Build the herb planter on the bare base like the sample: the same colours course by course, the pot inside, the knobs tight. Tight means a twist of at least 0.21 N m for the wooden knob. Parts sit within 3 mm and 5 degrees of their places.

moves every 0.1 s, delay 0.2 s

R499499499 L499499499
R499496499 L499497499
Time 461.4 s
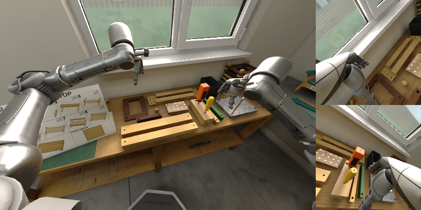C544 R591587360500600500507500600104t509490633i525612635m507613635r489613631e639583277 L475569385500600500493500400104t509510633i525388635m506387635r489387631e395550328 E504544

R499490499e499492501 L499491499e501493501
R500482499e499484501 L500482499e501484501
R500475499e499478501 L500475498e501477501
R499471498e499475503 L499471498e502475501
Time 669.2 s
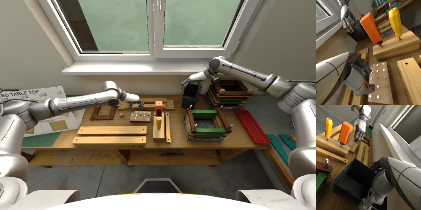C548 R561618393501600500405501532098t509494634i525608635m507608635r489608632e626558310 L464639367500600500408500460035t514475634i525424635m506423635r489423631e374571304 E500549

R515477492500519500500t499513502r500497501
R515476492500519500500t499514502
R515477492500519500500t499514502
R515477492500519500500t499514502r500498500
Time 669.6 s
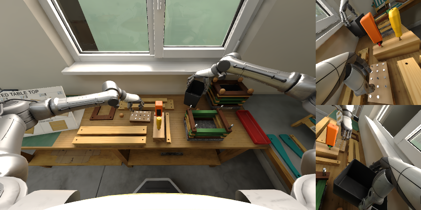C548 R568607390500600500419500559099t509494634i526609635m507608635r489608632e636549301 L464639367500600500408500460035t514475634i525424635m506423635r489423631e374571304 E500549

R515477492500519500500t499514502r500499500
R515477492500519500500t499514502m499496501
R515477492500519500500t499514502r500498500
R515477492500519500500t499514502
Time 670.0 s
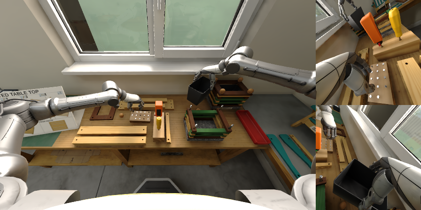C548 R574598387500600500438500579099t509494634i526609635m507608635r489609631e641543294 L464639367500600500408500460035t514475634i525424635m506423635r489423631e374571304 E500549

R515477492500519500500t499514502
R515476492500519500500t499514502r500497501
R515476492500519500500t499514502m500496500
R515477492500519500500t499514502
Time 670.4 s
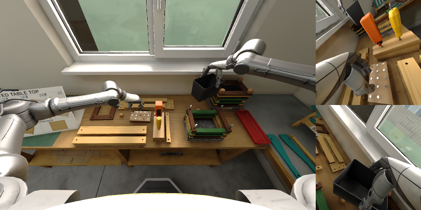C548 R580591384500600500459500591098t509494634i526609635m506608636r489608631e643540289 L464639367500600500408499460035t514475634i525424635m506423635r489423631e374571304 E500549

R514478492499518500500t499514502r500498500
R513479493499517500500t499514502e501488496
R509483494500513499500t499514502
R506488496500509499500t499514502
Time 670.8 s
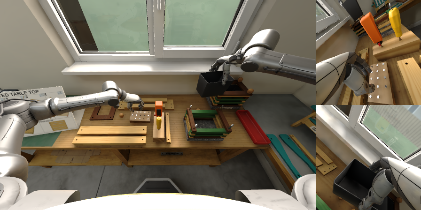C548 R587581381499600500487500599098t509494634i526608635m506608635r489608631e645534285 L464639367500600500408499460035t514475634i525424635m506423635r489423631e374571304 E500549

R503494497t499514502r500497501
Rt499514502
R500499499500500500500t499514502
Rt499514502r500498500
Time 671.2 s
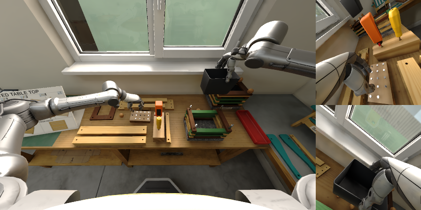C548 R589577380500600500499500600098t509494634i526608635m506608635r489608631e645532284 L464639367500600500408499460035t514475634i525424635m506423635r489423631e374571304 E500549

Rt498514502 B499500500
Rt498514502 B492503500
Rt498514502 B478507500
Rt498514502 B463512499
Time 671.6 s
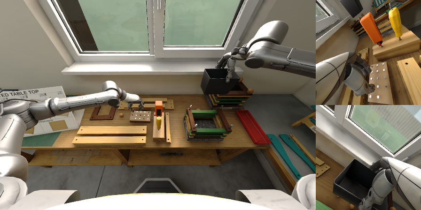C549 R589577380500600499499501600098t509494634i526608635m506608635r489608631e645532283 L464639367499600499408499460035t514475634i525424635m506423635r489423631e374571303 E500549

R497494492t498514502r500497501 B451515499
Rt498514502 L498496494 B445518499
Rt498514502 B443518499
Rt498514502r500498500 B449516499
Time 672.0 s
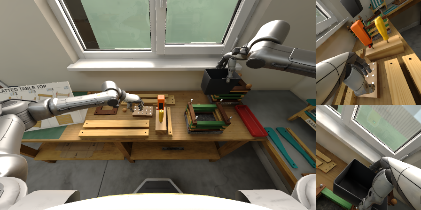C549 R589576379500600500499500600098t509494634i526608635m506608635r489608632e646532286 L464639366500600500408499460035t514475634i525424635m506423635r489423631e374571306 E500549

Rt498514502 B459513500
Rt498514502 B473508500
Rt498514502
Rt498514502
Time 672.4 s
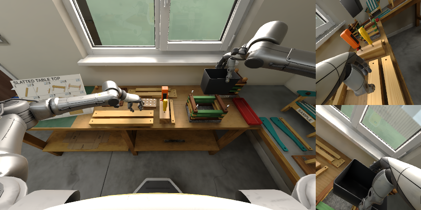C548 R590576381500600500499500600098t509494634i526608635m506608635r489608631e646533287 L464639368500600500408500460035t514475634i525424635m506423635r489423631e375571307 E500549

Rt498514502
Rt498514502
Rt498514502r500497501
Rt498514502
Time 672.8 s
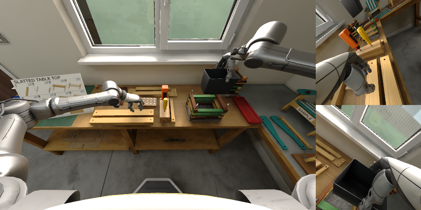C549 R589578380500600499499501600098t509494634i526608635m506608635r489608631e645532283 L464639367499600499408499460035t514475634i525424635m506423635r489423631e374571303 E500549

Rt498514502
Rt498514502r501498500
Rt498514502
Rt498514502
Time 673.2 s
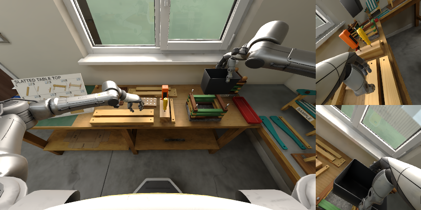C548 R590577380500600500499500600098t509494634i526608635m506608635r489608632e646532284 L464639367500600500408500460035t514475634i525424635m506423635r489423631e374571304 E500549

Rt498514502
R499505497t498513502
R498517497t498513502r500497501
R498533498500501500500t498514502
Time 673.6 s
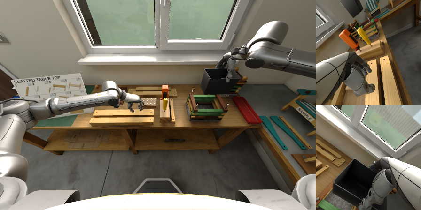C548 R590578380500600500499500600099t509494634i526608635m506608635r490608631e646533284 L464639367500600500408500460035t514475634i525424635m506423635r489423631e374571304 E500549

R498544498t498514502r500498500
R498550497t498514502r500499500
R498550497t498514502
R499546497500501499500t498514502r500498501
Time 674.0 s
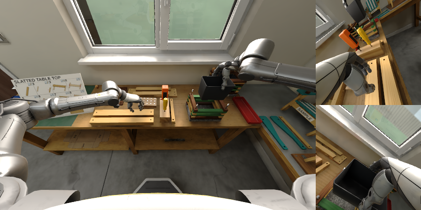C548 R589592380500600499500501600099t509493633i526608635m506608635r490608632e646538284 L464639367500600500408499460035t514475634i525424635m506423635r489423631e374571304 E500549

R498542498t498514502e497524505
R499539499t498514502e497522504
R499539499t498514502r500499500e497523503
R500535498t498514502e497520503
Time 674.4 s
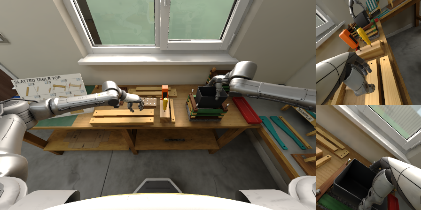C548 R589613379501600499500501600099t509493633i526608635m506608635r489608632e645551285 L464639367500600500408499460035t514475634i525424635m506423635r489423631e374571304 E500549

R500528499t498514502
R500519499501500500500t498514502
R499513499t499514502
R499507499t499514502
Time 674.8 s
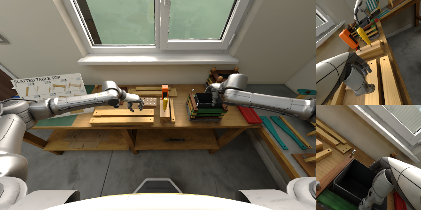C548 R589625379501600499500501600099t509493633i526608635m506608635r489608632e644557286 L464639367500600500408499460035t514475634i525424635m506423635r489423631e374571304 E500549

Rt499514502
Rt499514502r500498500
Rt499514502
Rt499514502
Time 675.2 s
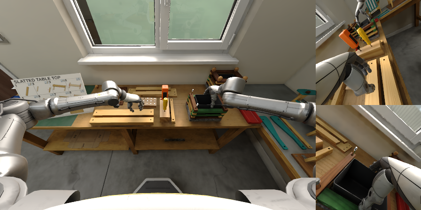C548 R589627379501600500500500600098t509494634i526608635m506608635r489608632e644558286 L464639367500600500408499460035t514475634i525424635m506423635r489423631e374571304 E500549

Rt499514502
Rt499514502r500497501
Rt499514502
R499498499t499514502r500498500
Rt499514502
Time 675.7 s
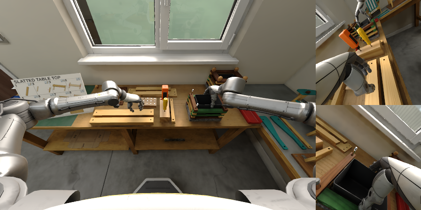C548 R589627379501600500500500600098t509494634i526608635m506608635r489608632e644558286 L464639367500600500408499460035t514475634i525424635m506423635r489423631e374571304 E500549

Rt499514502
Rt499514502r500497501
Rt499514502
R500498499t499514502
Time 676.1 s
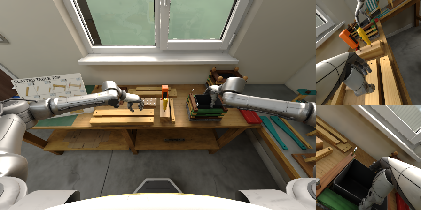C548 R588627379501600500500500600098t509494634i526608635m506608635r489608631e644558286 L464639367500600500408499460035t514475634i525424635m506423635r489423631e374571304 E500549

R501497499t499514502r500498500
R501498500t499514502
Rt499514502
Rt499514502
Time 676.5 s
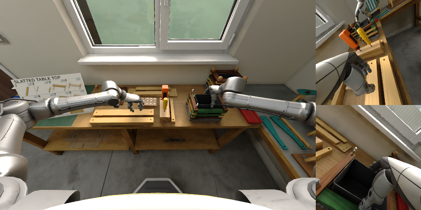C548 R589627380501600500500500600098t509494634i526608635m506608635r489608632e644558286 L464639367500600500408499460035t514475634i525424635m506423635r489423631e374571304 E500549

Rt499514502
Rt499514502
Rt499514502
Rt499514502
R499499498t499514502
Rt499509502i500495501m500498500
Rt500503500i500499500m500499500r500499500
Rt500501500i500501500m500501500r500501500
Rt500500501
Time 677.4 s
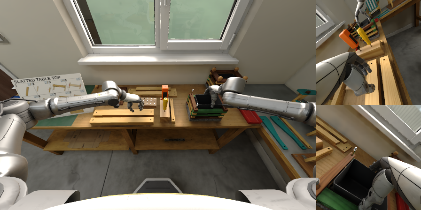C548 R589627380501600500500500600099t509493633i526608635m506608635r489608631e644558286 L464639367500600500408499460035t514475634i525424635m506423635r489423631e374571304 E500549

Rt500499500i500501500m500501500r500501500
Rm500501500r500502500
Rt500499500i500501501m500503500r500503500
hold
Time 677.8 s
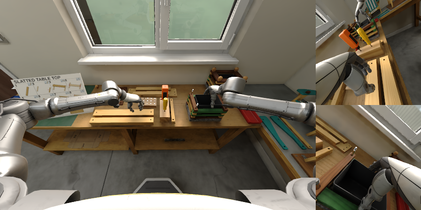C548 R589627380501600500500500600104t509490633i526610635m506609635r489609631e644558286 L464639367500600500408499460035t514475634i525424635m506423635r489423631e374571304 E500549

Ri500501500
Ri500502500
Ri500501500
Ri499500500r500501500
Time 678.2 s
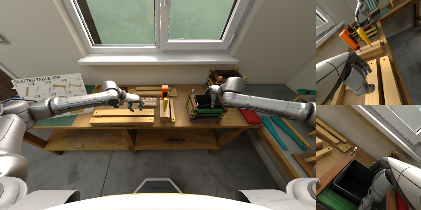C548 R589627380501600500500500600104t509489633i526613635m507612635r489612631e644558286 L464639367500600500408499460035t514475634i525424635m506423635r489423631e374571304 E500549

hold
R500496499 L498499500500499500500
R499485498500499500500 L491497502500495500500
R494472498500496500500t501505501i500498501m500498500r499498500 L481495505500489500500
R480463496500485500500t501508501i500495501m500495500r499495500 L469492508500483500500
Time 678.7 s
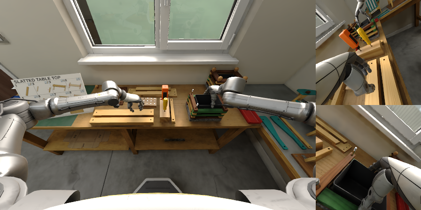C548 R589626379501600500500500600104t509489633i525612635m507612635r489613631e645557286 L464639368500600500409499459035t514475634i525424635m506423635r489423631e373571303 E500549

R466462494500474500500t502510501i500492501m500492500r500492500 L461491511501479500500
R458467493500468500500t502510500i500490500m500490500r500490500 L460491511501478500500
R453474492499467501500t502510500i500491499m500489500r500489500 L465492510500480500500
R450481492499466501500t502510500i500491499m500489500r500489500 L474494508500485500500
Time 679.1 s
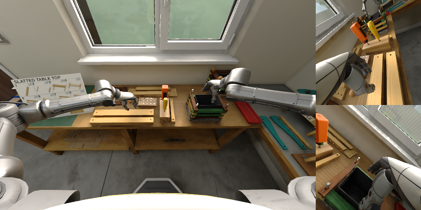C548 R582614378501600500481500598093t510497634i525606636m506607635r489608631e645550287 L453636371500600500419499441035t514475634i525424635m506423635r489423631e369570298 E500549

R449486492500466501500t502510500i500491500m500489500r500490500e485490526 L482496506500490500500
R448492492500467501500t502511500i500490500m500490500r500490500e482493529 L492497503501495500500
R451495492500469501500t502510500i500490500m500490500r500490500 L497498500
R461498493499476501500t502509500i500490500m500489500r500489500
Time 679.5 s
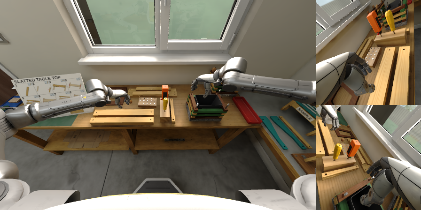C548 R560606375501600500434500575064t512512634i525592636m506591635r489592631e639544296 L441634375500600499435500424035t514475634i525424635m506423635r489423631e365570292 E500549

R473498495500484501500t501508500i500490500m500495500r500495500 L500499499500500500500
R487499496500492500500t500502500i500495500m500495500r500495500
R496499498t500502500i500496500m500496500r500496500 L501499498
Rm500498500
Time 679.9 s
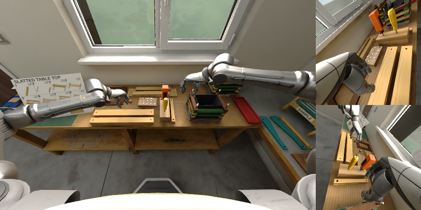C548 R546605373500600500415500552041t514523634i525579635m506580635r489581632e634544303 L441634375500600500436500423035t514475634i525424635m506423635r489423631e365570292 E500549

Rt500506499i500495499m500498499
Rt500501500i500499500m500499500
Rt500503500i500498500m500498500
Rt500498500i500502500m500500501
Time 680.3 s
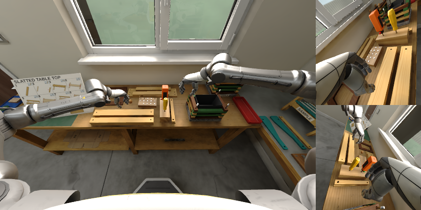C548 R545605373500600500414500551034t515526634i525575635m506577635r489577632e634544304 L441634375500600500436500423035t514475634i525424635m506423635r489423631e364570292 E500549

R501500499t500499500m500501500
Rm500501500
hold
hold
B500501499
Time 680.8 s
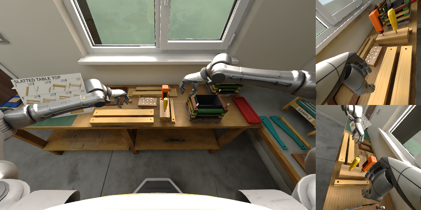C548 R546605373500600500414500551036t514525634i525577635m506577635r489577632e634544304 L441634375500600500436500423035t514475634i525424635m506423635r489423631e365570292 E500549

B504505491
B510511476
B517519459
B523525445
B528530435
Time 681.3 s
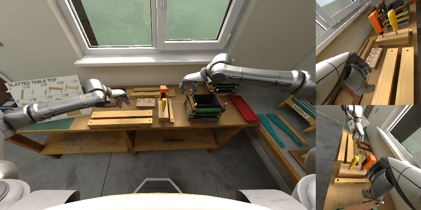C548 R546605374500600500414500551036t514525634i525577635m506577635r489577632e633545305 L441634375500600500436500423035t514475634i525424635m506423635r489423631e364570293 E500549

B531533429
B532535425
B531534427
B528530433
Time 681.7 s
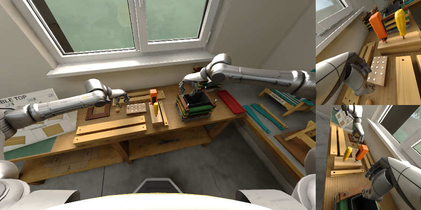C548 R546605373500600500414500551036t514525634i525577635m506577635r489577632e633545306 L441634375500600500436500423035t514475634i525424635m506423635r489423631e365570287 E500549

B524526443
B518520456
B512513471
hold
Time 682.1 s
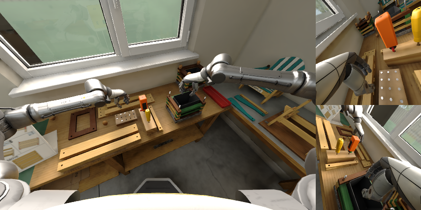C549 R546605373500600500414500551036t514525634i525577635m506577635r489577632e634544304 L441634375500600500436500424035t514475634i525424635m506423635r489423631e365570288 E500549

hold
hold
hold
hold
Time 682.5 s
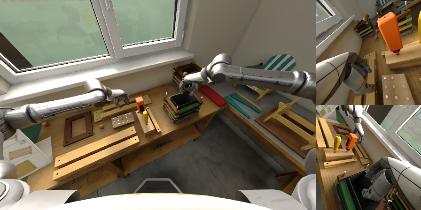C548 R546605373500600500414500551036t514525634i525577635m506577635r489577632e634544303 L441634374500600500436500424035t514475634i525424635m506423635r489423631e364570292 E500549

L501500501
L511501502498504499500
L524502504495508497500
L539504508492512495500
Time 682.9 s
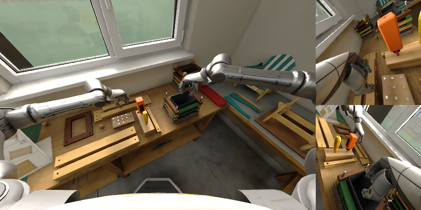C548 R546605373500600500414500551036t514525634i525577635m506577635r489577632e634544303 L442634375500600499435500424035t514475634i525424635m506423635r489423631e365570292 E500549

L548506511489515494500
L553507512489517493500
L553505512489517492500
L551505511490516492500
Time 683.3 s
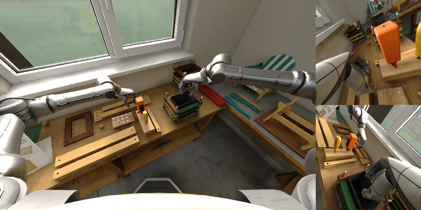C548 R546605373500600500414500551036t514525634i525577635m506577635r489577632e634544304 L460637379507598484420496440035t514475634i525424635m506423635r489423631e378571308 E500549

L547504510491515492500
L537504507494511493500
L525503504496507495500
L512501501498503497500
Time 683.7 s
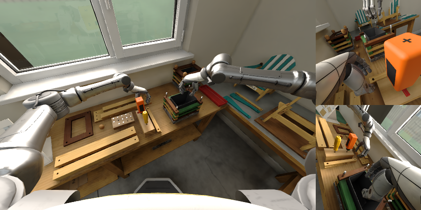C548 R546605373500600500414500551036t514525634i525577635m506577635r489577632e634544303 L478639382512595470410498457035t514475634i525424635m506423635r489423631e393575318 E500549

hold
L499499499
hold
L499501499
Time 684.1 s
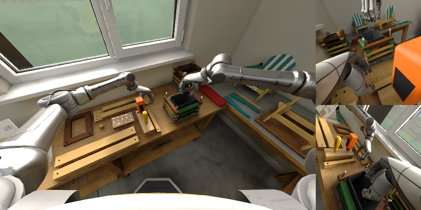C548 R546605373500600500414500551036t514525634i525577635m506577635r489577632e634544303 L483640383514593467408500461035t514475634i525424635m506423635r489423631e401577322 E500549

L498509500500501500500
L496518500500502500500
L496525500
L498528499501501500500
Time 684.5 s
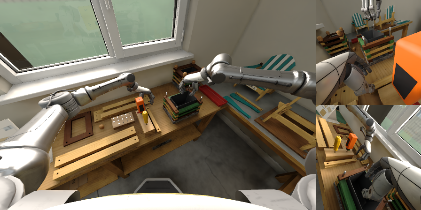C548 R546605373500600500414500551036t514525634i525577635m506577635r489577632e634544303 L482642383514593467408500461035t514475634i525424635m506423635r489423631e402578322 E500549

L499527499
L499525498t500497500m500501500r500501501
L499520499t501494500i500504500m500505500r500504501e512508501
L500517498t501491500i500508500m500508500r500508500e511505502
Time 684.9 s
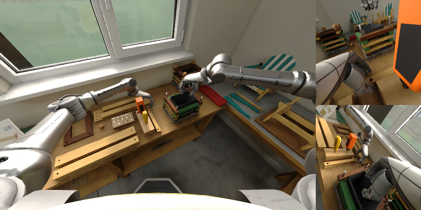C548 R546605373500600500414500551036t514525634i525577635m506577635r489577632e634544303 L482653383514593467407500463035t514475634i525424635m506423635r489423631e406584321 E500549

L500509499t501495500i500510500m500510500r500506500e508503502
Lt501496500i500504500m500505500r500506500
Lt500498499i500499500m500499500r500505500
L497503498499500501500t501486496i499505498m500501499r500506500
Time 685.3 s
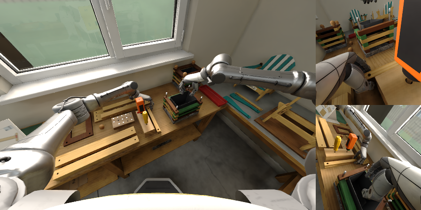C548 R546605373500600500414500551036t514525634i525577635m506577635r489577632e633544304 L482659384514594468407501463021t515469635i525431636m506432636r489429631e408586321 E500549

Lt503474491i498513496m500506497r500504500
R499499499 Lt503468487i498518494m500510496
L498503498t503471488m500511496
L502503499t503471488i498520493m500512495r499503500
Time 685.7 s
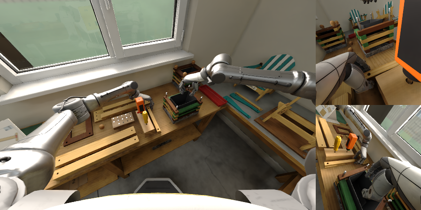C548 R546605373500600500414500551036t514525634i525577635m506577635r489577632e633544304 L482659384514594468407501463018t516465634i524430635m507430635r489432631e408586321 E500549

L506503502t503472488
L509502503t503471488m499512495
L512502504t503471488r500497502
L513502505t503470488r500495502
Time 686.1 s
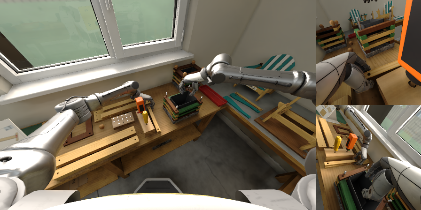C548 R546605373500600500414500551036t514525634i525577635m506577635r489577632e634544304 L484659385513594468407500463018t516465634i525431635m507431635r489438630e410587322 E500549

L514502505t503470488i498518494r500494502
L512502504t503470488
L511502503t502477492i498513496m500508497r500496502
L507502501t501492498i499504499m500503499r500499501
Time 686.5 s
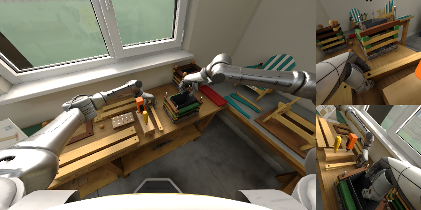C548 R546605373500600500414500551036t514525634i525577635m506577635r489577632e634544304 L489659388513594467407500463018t516465634i525432635m507431635r489438630e417586324 E500549

Lt500501500i500499500m499500500r500501500
Li500499500m500499500r500499500
Li500499500r500497500
Lt500499500i500499500m500498500r500496501
